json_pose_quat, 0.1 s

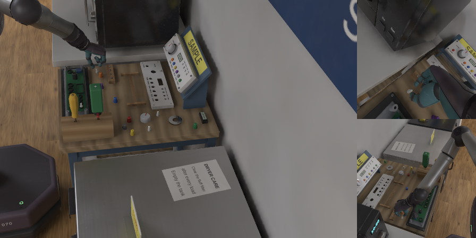R 510 -7 43, 0 0 -100, 96 28 0, 9, tips 15 30 124, 15 63 125, 6 44 75, -10 40 66, -22 39 59. Base. Camera 345 -1742 1209, 24 72 -65, 96 -27 5
{"arm": {"position": [0.510, -0.007, 0.043], "rotation": [0.001, 0.601, 0.800, 0.000], "gripper": 0.009, "thumb": [0.015, 0.030, 0.124], "index": [0.015, 0.063, 0.125], "middle": [0.006, 0.044, 0.075], "ring": [-0.010, 0.040, 0.066], "little": [-0.022, 0.039, 0.059]}, "base": [0.000, 0.000, 0.000]}

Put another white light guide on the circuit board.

{"arm": {"position": [0.510, -0.007, 0.037], "index": [0.015, 0.064, 0.125], "middle": [0.006, 0.044, 0.074], "little": [-0.021, 0.039, 0.059]}}
